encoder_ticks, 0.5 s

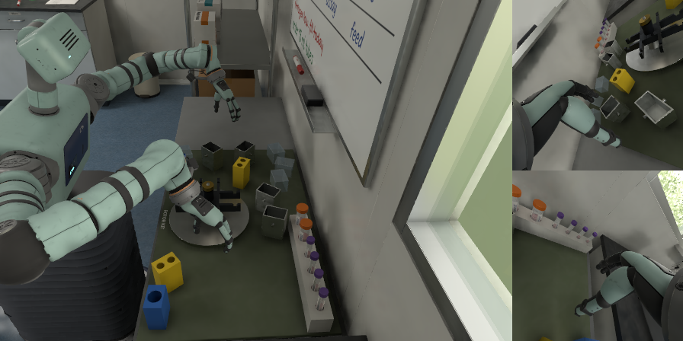R joints 105 89 -78 124 -144 107 -121, 509 -308 205, 1 0 -100, 82 -57 0, 73, tips 12 -4 105, 17 82 106, 4 82 105. L joints 64 79 -28 106 120 -85 21, 535 261 203, 1 0 -100, -71 71 -1, 79, tips 13 6 104, 18 -85 105, 3 -85 106. Torso joints 157. Base. Camera 549 -839 801, 7 79 -61, 100 -6 4
3240,3066,1164,3453,409,3270,671,73,12,-4,105,17,82,106,4,82,105,2780,2950,1725,3257,3412,1086,2290,79,13,6,104,18,-85,105,3,-85,106,157,0,0,2048

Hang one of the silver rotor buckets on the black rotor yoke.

3239,3063,1164,3450,409,3270,670,74,12,-4,105,17,82,106,4,82,105,2782,2947,1723,3254,3412,1085,2290,79,13,6,104,18,-85,105,3,-85,106,157,0,0,2048
